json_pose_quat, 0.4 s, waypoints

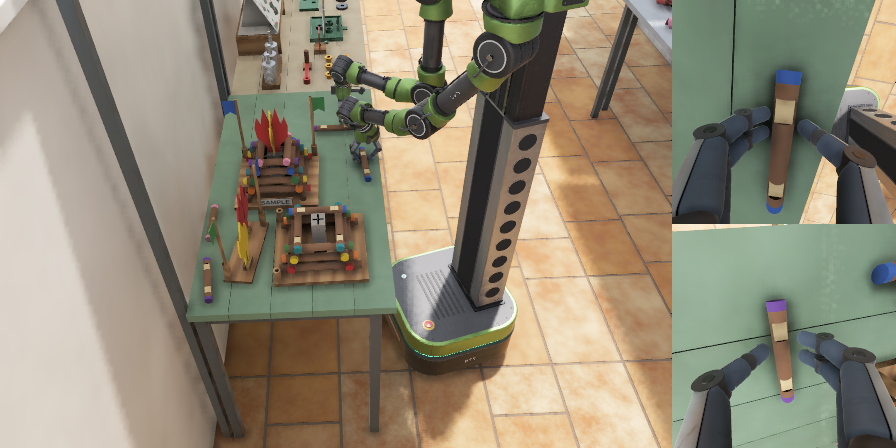R 293 -488 875, 5 19 -98, 29 94 19, 30, tips 0 -24 145, 12 23 146, -12 23 147. L 282 -274 839, 7 -12 -99, -98 18 -9, 30, tips 0 24 145, 12 -23 147, -12 -23 147. Base. Camera 822 1360 2203, -18 -69 -71, -96 28 -4
{"right": {"position": [0.293, -0.488, 0.875], "rotation": [0.013, 0.146, 0.985, 0.096], "gripper": 0.030, "thumb": [0.000, -0.024, 0.145], "index": [0.012, 0.023, 0.146], "middle": [-0.012, 0.023, 0.147]}, "left": {"position": [0.282, -0.274, 0.839], "rotation": [0.013, 0.637, -0.768, 0.068], "gripper": 0.030, "thumb": [0.000, 0.024, 0.145], "index": [0.012, -0.023, 0.147], "middle": [-0.012, -0.023, 0.147]}, "base": [0.000, 0.000, 0.000]}

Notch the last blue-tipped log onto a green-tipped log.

{"right": {"position": [0.293, -0.488, 0.874], "rotation": [0.013, 0.147, 0.984, 0.095], "index": [0.012, 0.022, 0.146]}, "left": {"position": [0.282, -0.274, 0.835], "rotation": [0.009, 0.636, -0.768, 0.069], "gripper": 0.020, "thumb": [0.000, 0.020, 0.146], "index": [0.012, -0.017, 0.147], "middle": [-0.012, -0.017, 0.147]}}
